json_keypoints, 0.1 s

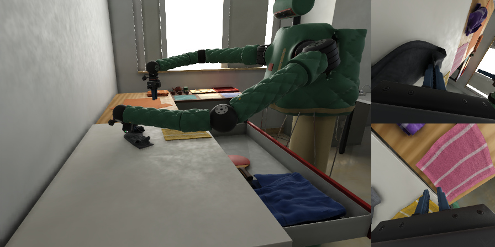R 830 -363 965, -1 0 -100, -46 -89 0, 20. L 959 -57 859, -19 -75 -64, -15 -62 77, 3. Base. Camera 841 1187 1285, -14 -94 -32, -99 15 -2
{"right": {"points": [831.0, -362.9, 1084.5, 839.6, -345.5, 964.5, 821.1, -380.9, 964.6]}, "left": {"points": [981.5, 33.2, 935.0, 957.4, -63.7, 867.5, 960.9, -49.3, 849.5]}, "base": [0.0, 0.0, 0.000]}

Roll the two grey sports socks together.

{"right": {"points": [831.1, -362.7, 1084.5, 839.7, -345.4, 964.4, 821.2, -380.7, 964.6]}, "left": {"points": [982.8, 44.6, 922.2, 960.0, -55.8, 859.6, 962.6, -44.3, 843.4]}}
